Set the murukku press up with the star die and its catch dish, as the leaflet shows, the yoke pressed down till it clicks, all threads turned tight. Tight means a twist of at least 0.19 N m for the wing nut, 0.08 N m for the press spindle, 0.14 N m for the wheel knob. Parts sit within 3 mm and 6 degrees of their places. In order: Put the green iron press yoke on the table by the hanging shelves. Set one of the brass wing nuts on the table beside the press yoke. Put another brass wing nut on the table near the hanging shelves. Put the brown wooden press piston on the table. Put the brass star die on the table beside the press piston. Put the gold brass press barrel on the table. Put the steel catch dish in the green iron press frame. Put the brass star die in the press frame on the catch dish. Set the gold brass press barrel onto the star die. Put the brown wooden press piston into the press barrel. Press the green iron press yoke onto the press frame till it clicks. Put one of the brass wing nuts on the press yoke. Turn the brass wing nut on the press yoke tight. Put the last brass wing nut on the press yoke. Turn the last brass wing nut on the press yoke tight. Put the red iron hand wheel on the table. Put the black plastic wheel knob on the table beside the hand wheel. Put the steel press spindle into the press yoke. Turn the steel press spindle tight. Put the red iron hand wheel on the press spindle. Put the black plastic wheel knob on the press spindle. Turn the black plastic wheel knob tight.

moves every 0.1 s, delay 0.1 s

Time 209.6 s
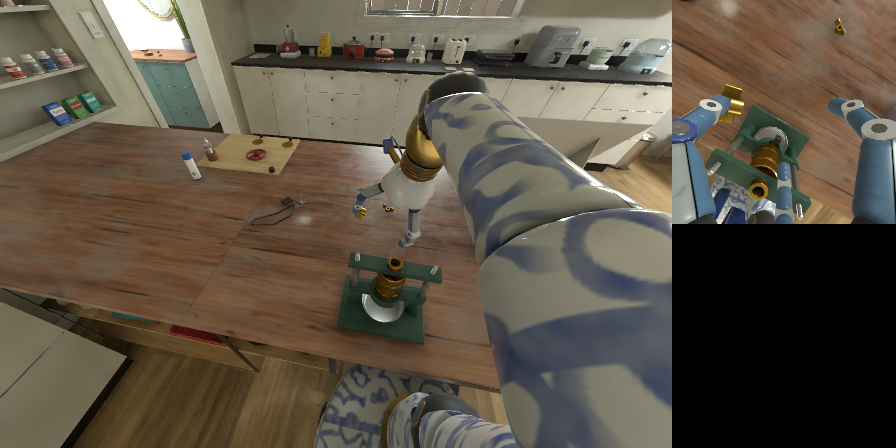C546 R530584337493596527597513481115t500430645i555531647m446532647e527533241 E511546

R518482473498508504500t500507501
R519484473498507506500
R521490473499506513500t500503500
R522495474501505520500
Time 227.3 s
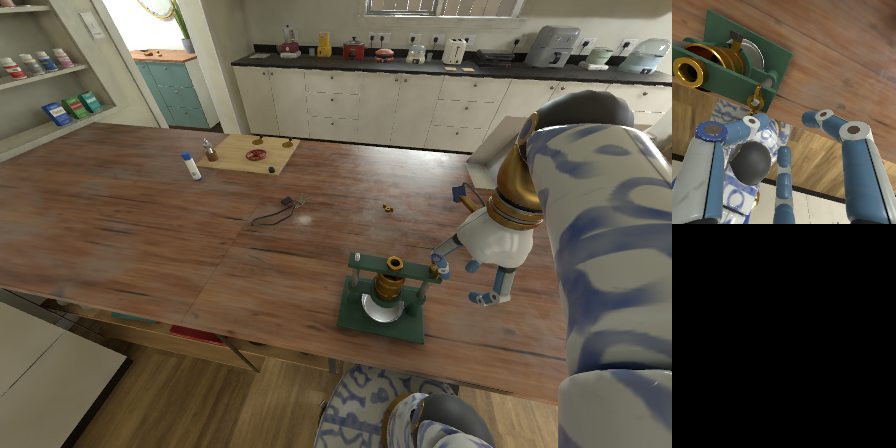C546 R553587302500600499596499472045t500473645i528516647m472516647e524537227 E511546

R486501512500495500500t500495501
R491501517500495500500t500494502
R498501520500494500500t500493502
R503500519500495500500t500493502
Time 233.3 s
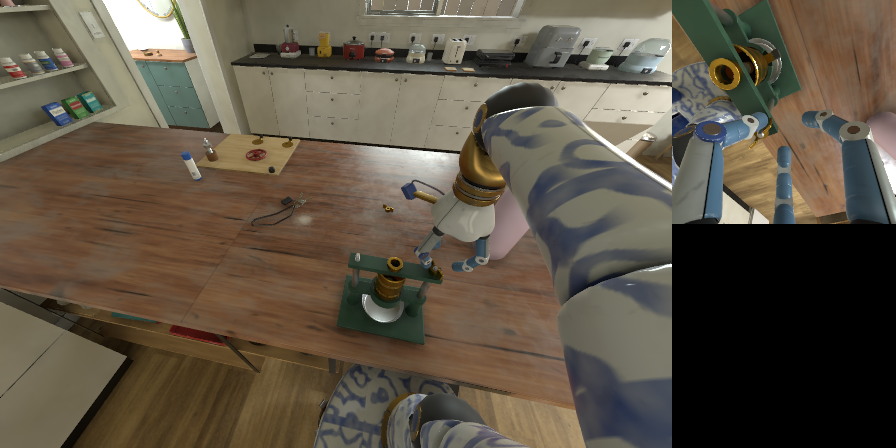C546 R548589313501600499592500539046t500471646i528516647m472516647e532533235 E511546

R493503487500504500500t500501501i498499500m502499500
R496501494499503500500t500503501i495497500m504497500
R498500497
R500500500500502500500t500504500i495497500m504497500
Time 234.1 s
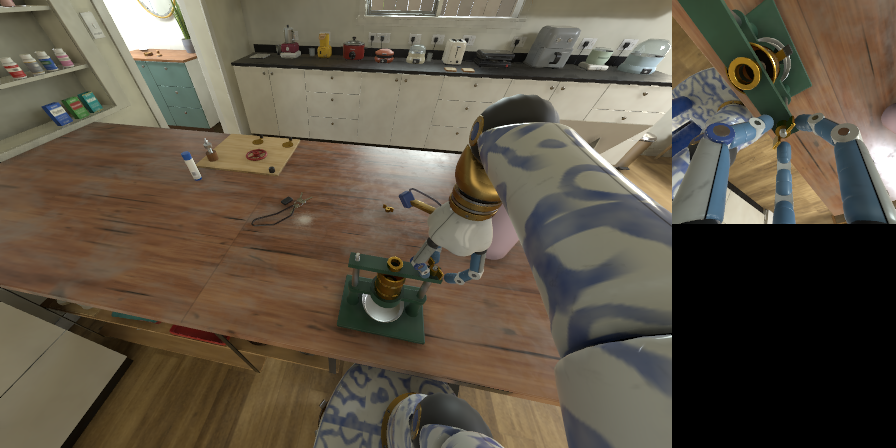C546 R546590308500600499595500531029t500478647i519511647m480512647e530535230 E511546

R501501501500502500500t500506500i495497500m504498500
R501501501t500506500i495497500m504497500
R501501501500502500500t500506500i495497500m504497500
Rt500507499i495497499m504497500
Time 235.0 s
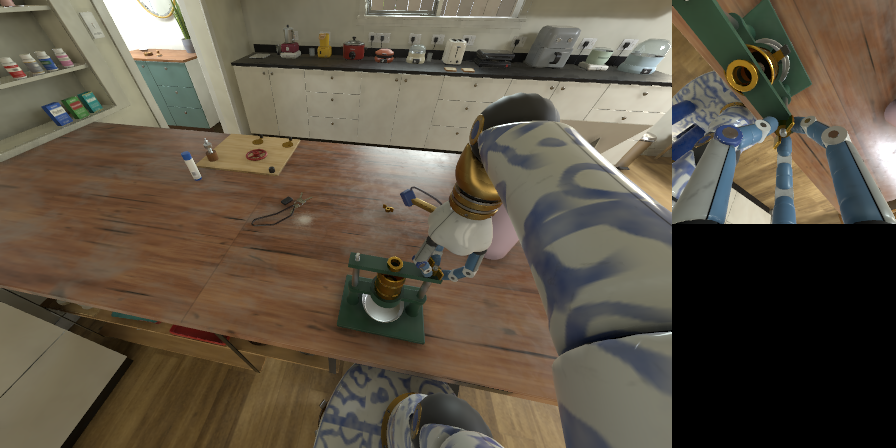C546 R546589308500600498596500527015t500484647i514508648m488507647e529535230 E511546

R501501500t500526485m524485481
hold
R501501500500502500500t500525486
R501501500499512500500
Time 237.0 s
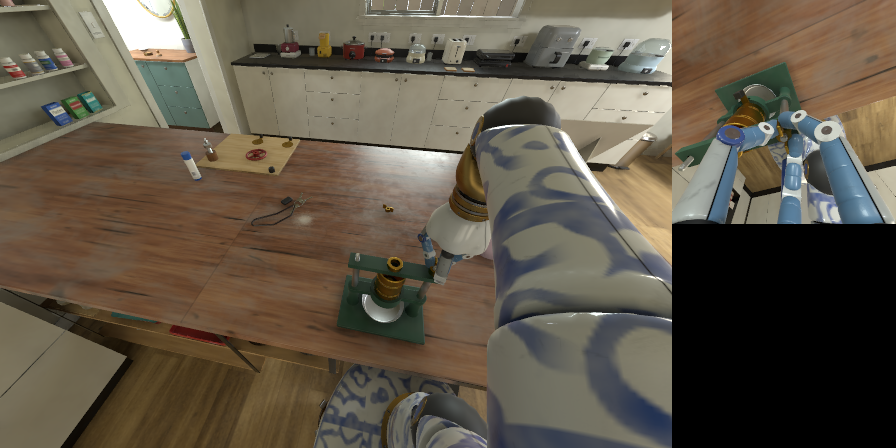C546 R546590309500600500547500411014t500489645i514493645m498517643e520536232 E511546

R500499498498508499500t503520488e505499500
R500499498498513499500t503520488
R501499497498516499500t503520488i461510478e503499501
R501499498498517499500t504520488m506461483
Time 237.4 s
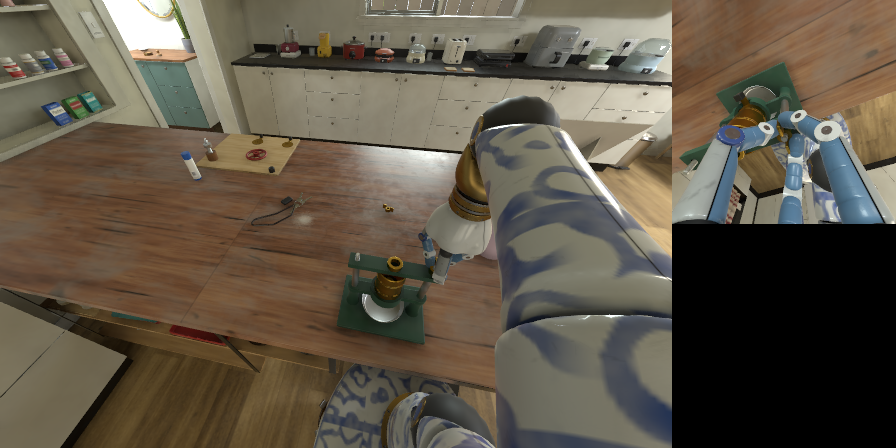C546 R546590309500600500540500408014t500489645i514493645m500518642e521536231 E511546

R501499498498512499500t504520488
R501499498498507499500t504520488i461511478
Rt504520488m503459485
Rt504520488
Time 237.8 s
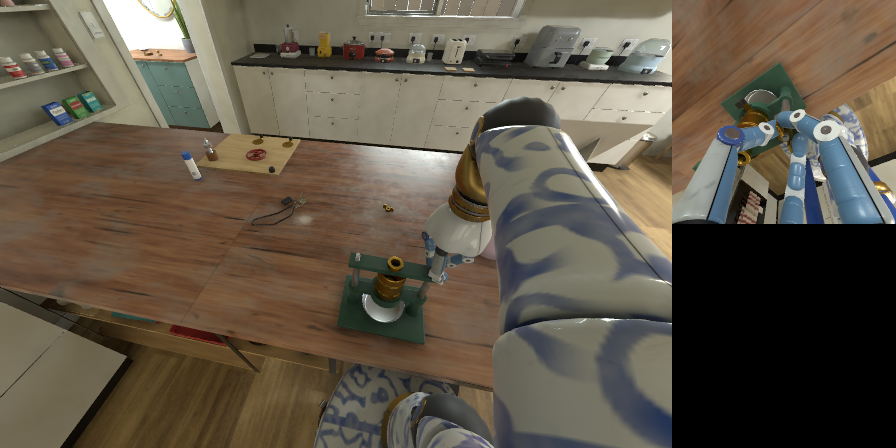C546 R546590309500600501526501403016t500489645i514492644m503520640e521536231 E511546

Rt504520488
R502499498497506499500t504520488
R502499498497511499500t504520488e504498503
R502499498497513500500t504520488
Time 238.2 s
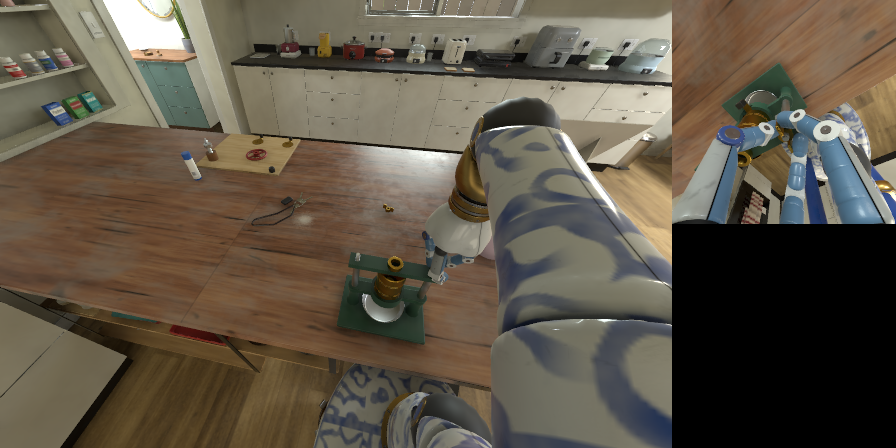C546 R546590309500600501523501403016t500489645i514491644m504520640e521536231 E511546

R502498498497513500500t504520488
R501499498497510499500t504521487i465507479m501460486
R501499498t504521487
Rt504521487i465507479m500460487
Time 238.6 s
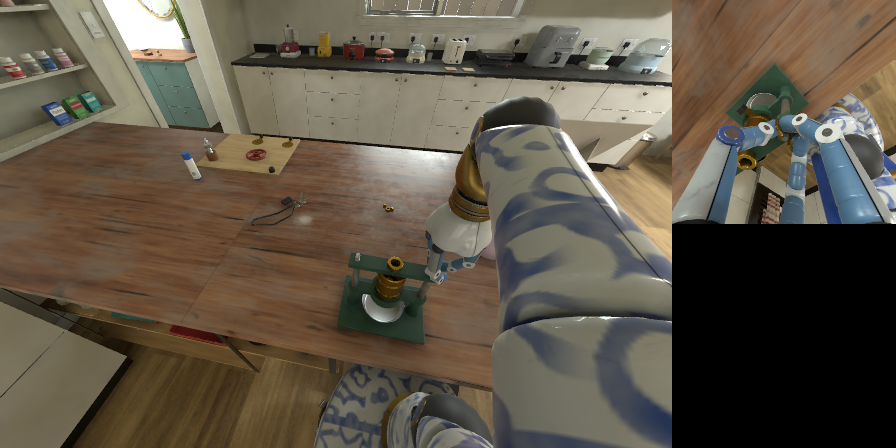C546 R546590309500600500511500401013t500489645i511496644m505520640e521536231 E511546

Rt504521487
Rt502517491i470501482m503467489
Rt501507497i488501495m504488496
Rt500499500i500501500m500501500
Ri501502500m499501500
Rt500499500m498500501
Rt500499500i500503500m497500501
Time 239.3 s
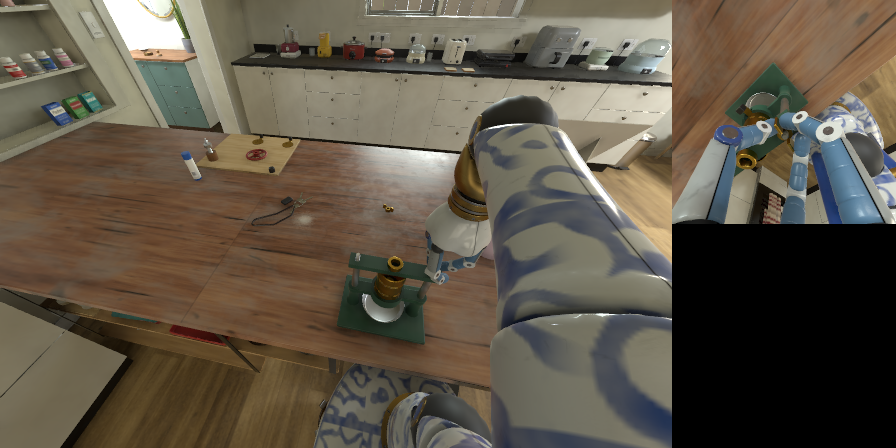C546 R546590309500600499510499400018t500486646i514495645m505522640e521536232 E511546

Rt500495500i504506501m492501502
Rt500487500i512512501m479498505
Rt500484501i512519501m471495506
Rt500485501i511513501m471495505
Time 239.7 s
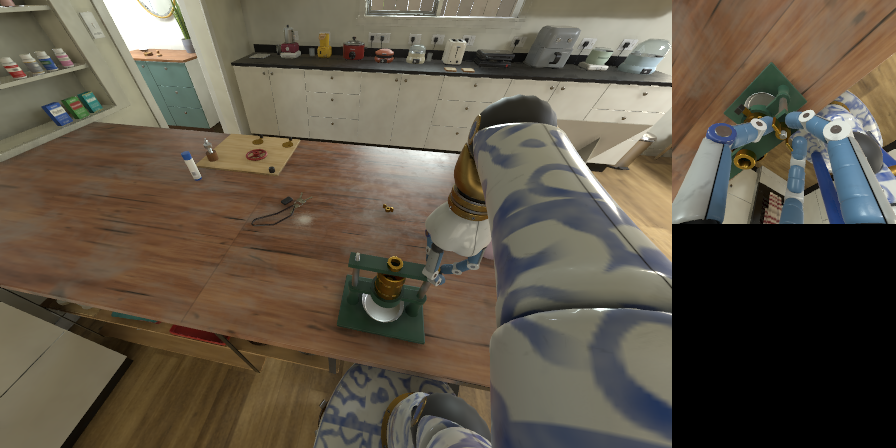C546 R546590308501600498509498400028t500478646i520503645m495522642e521536232 E511546

Rt500490500i502508501m474495504
Rt500501500i498502501m481495502
Rt500506500m498495500
Rm507496500
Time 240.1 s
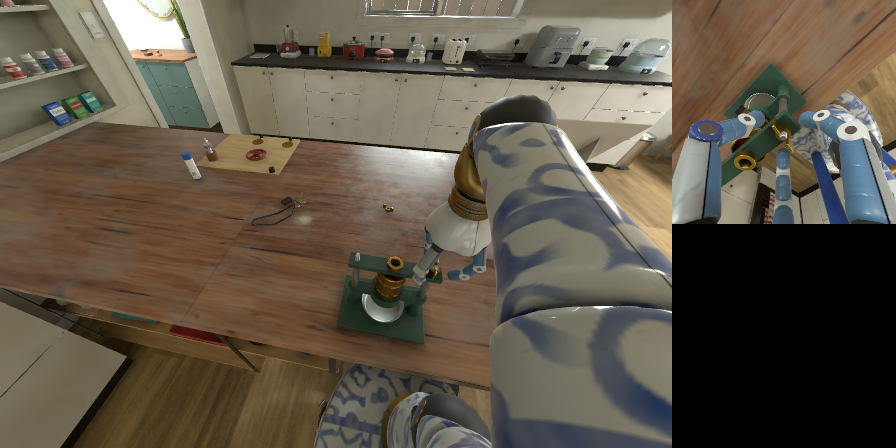C546 R546590308501600498508498400049t500468646i525514647m467517647e521536232 E511546

Rm510497500
hold
R500499500
R500490500
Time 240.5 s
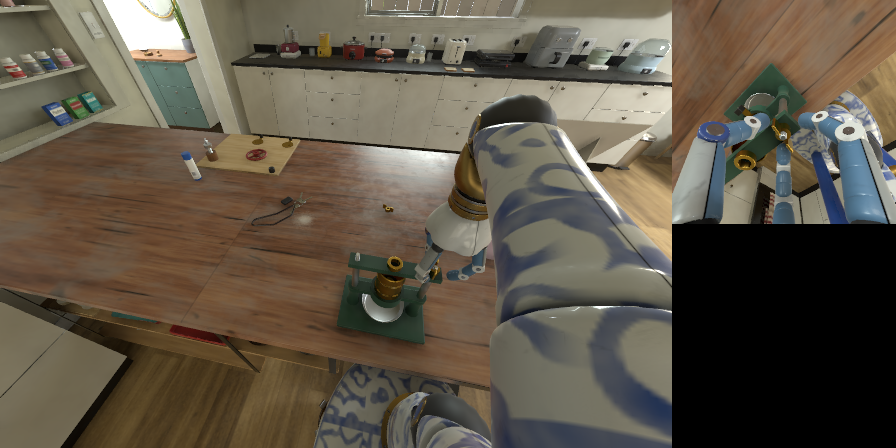C546 R546590308501600498508498400039t500473646i524514647m476514647e521536232 E511546

R500480500
R500475500
R500475500
R500483500
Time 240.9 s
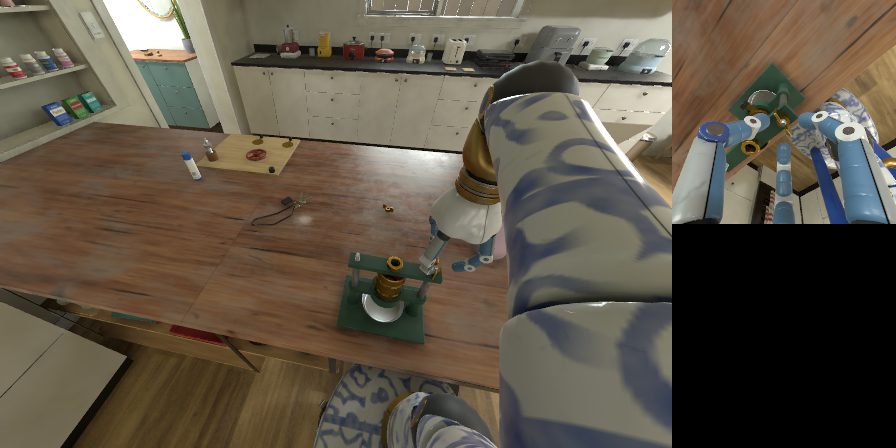C546 R546581308501600499508499400039t500473646i524514647m476513647e522536233 E511546

hold
hold
R500500500
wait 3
R500491503502496500500t500501500i497498499m503499499
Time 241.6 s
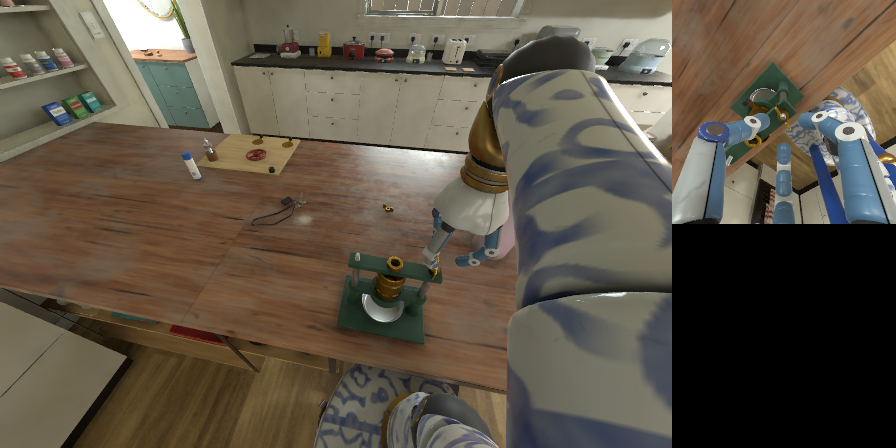C546 R546579309501600498508498400039t500473646i524514647m476513647e522535234 E511546

R499484506504492500500t500505498i493496497m507496497
R497488513507489500500t500501500i497499499m503499499
R495498522509486500500i501501501m498501501
R492511531510480499500
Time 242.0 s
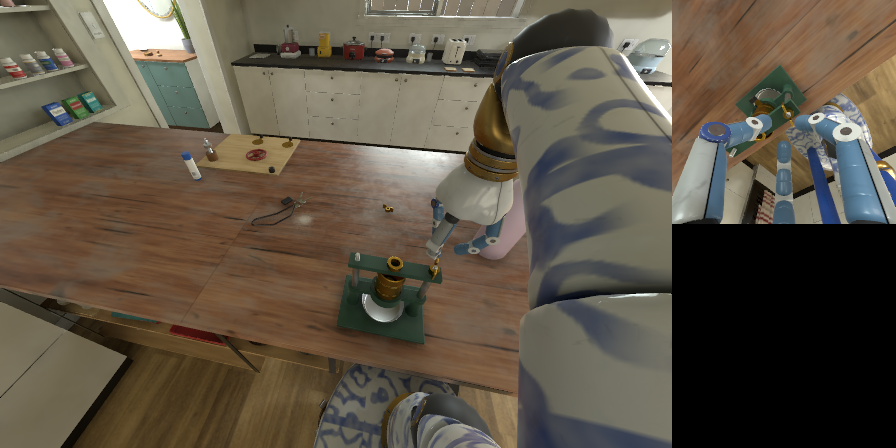C546 R545574313501600506520505402031t500475646i519511645m481511645e524535234 E511546

R491521537512473497500
R489528541511466495500
R489531543509462493500i501500500
R489533546508460492500
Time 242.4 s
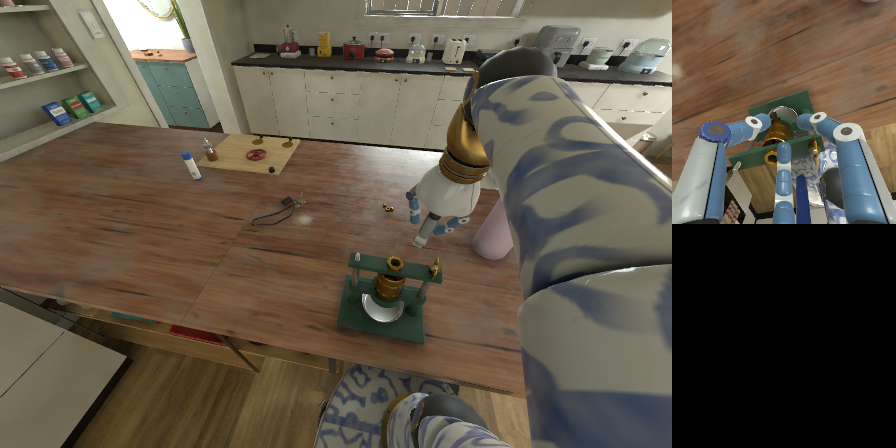C546 R542582327500598518553515416036t500474646i522513647m477513647e528534236 E511546

R488532546509462492500
R489527542509468493500
R490521539509475494500
R492514533507483495500
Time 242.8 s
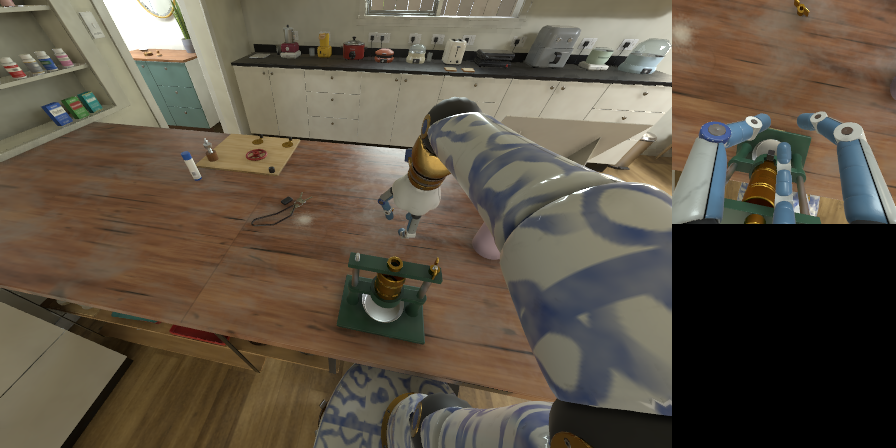C546 R537595345499596527589514457036t500474646i522513647m477513647e535532247 E511546

R494508525505490497500
R496504514503495499500
R499501505502498500500
hold
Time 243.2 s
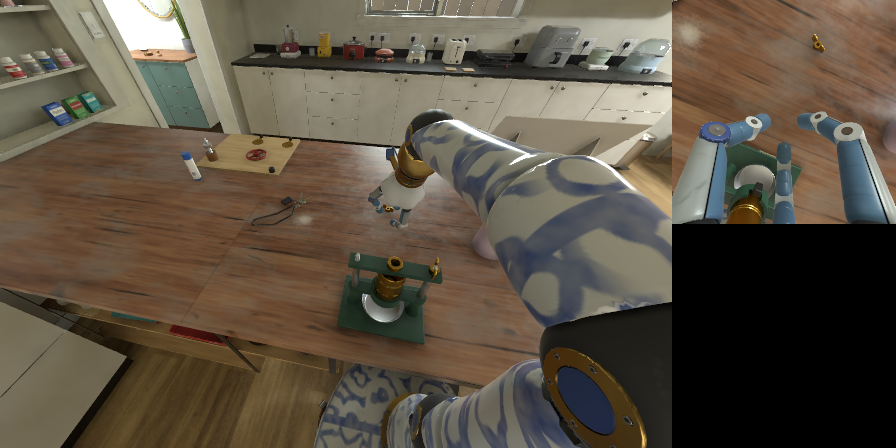C546 R534599356498594533596511474036t500474646i522513647m477513647e538531254 E511546

hold
B500499500
B500492500
B500479500
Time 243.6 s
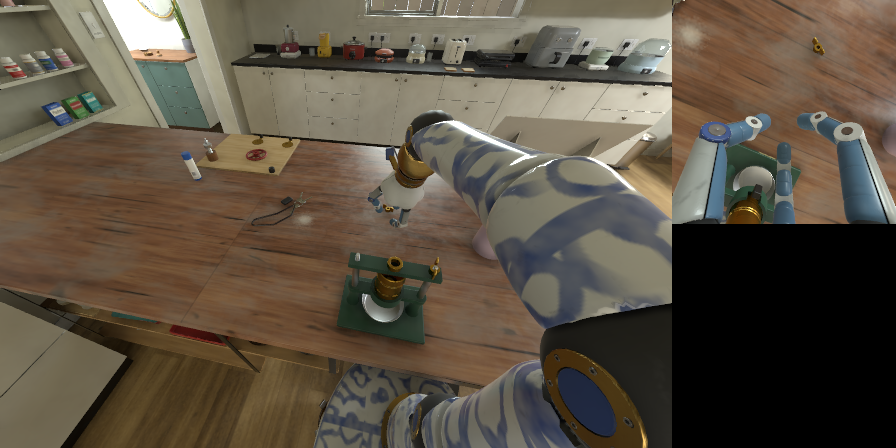C546 R534599356498594534596512474036t500474646i522513647m477513647e538531254 E511546

B500465501
B500457501
B500456501
B500462500
